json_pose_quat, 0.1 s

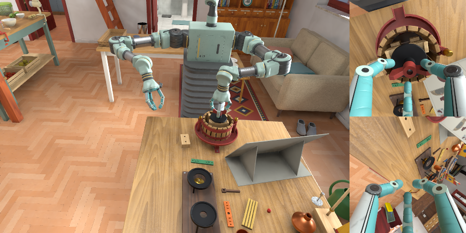R 491 -300 259, 55 32 -77, 66 39 64, 24, tips 0 -20 146, 17 10 146, -17 10 147. L 424 55 202, -3 2 -100, -30 95 2, 61, tips 0 39 147, 33 -19 146, -33 -19 146. Base. Camera 1449 -179 940, -79 -2 -61, -4 100 3
{"right": {"position": [0.491, -0.300, 0.259], "rotation": [0.170, 0.469, 0.815, 0.295], "gripper": 0.024, "thumb": [0.000, -0.020, 0.146], "index": [0.017, 0.010, 0.146], "middle": [-0.017, 0.010, 0.147]}, "left": {"position": [0.424, 0.055, 0.202], "rotation": [0.011, 0.151, -0.988, -0.009], "gripper": 0.061, "thumb": [0.000, 0.039, 0.147], "index": [0.033, -0.019, 0.146], "middle": [-0.033, -0.019, 0.146]}, "base": [0.000, 0.000, 0.000]}

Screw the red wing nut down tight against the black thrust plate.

{"right": {"thumb": [0.000, -0.019, 0.146]}, "left": {"position": [0.423, 0.058, 0.199], "rotation": [0.011, 0.016, -1.000, -0.011], "gripper": 0.053, "thumb": [0.000, 0.034, 0.147], "index": [0.029, -0.017, 0.146], "middle": [-0.029, -0.017, 0.146]}}
